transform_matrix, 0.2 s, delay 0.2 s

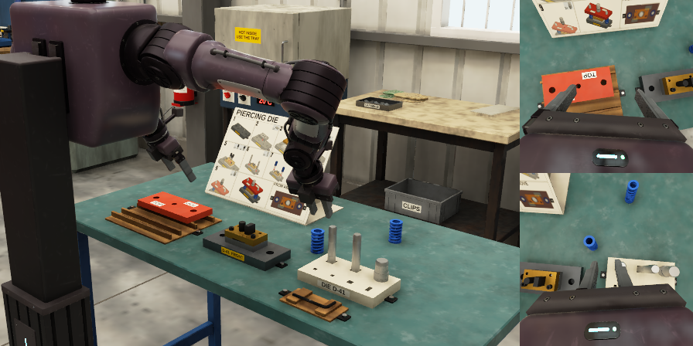R 451 -314 154, 52 8 -85, 14 -99 0, 31. L 412 135 169, 49 -13 -86, -25 -97 0, 110. Base. Camera -762 -1141 724, 73 61 -31, 64 -76 0
right matrix: 0.845 0.142 0.516 0.451 0.120 -0.990 0.076 -0.314 0.521 -0.002 -0.853 0.154; gripper: 0.031
left matrix: 0.835 -0.254 0.489 0.412 -0.221 -0.967 -0.126 0.135 0.505 -0.003 -0.863 0.169; gripper: 0.110
base: 0.000 0.000 0.000

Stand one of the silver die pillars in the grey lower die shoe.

right matrix: 0.849 -0.022 0.528 0.456 -0.019 -1.000 -0.012 -0.346 0.528 0.000 -0.849 0.112
left matrix: 0.834 -0.254 0.489 0.412 -0.220 -0.967 -0.126 0.134 0.505 -0.003 -0.863 0.169
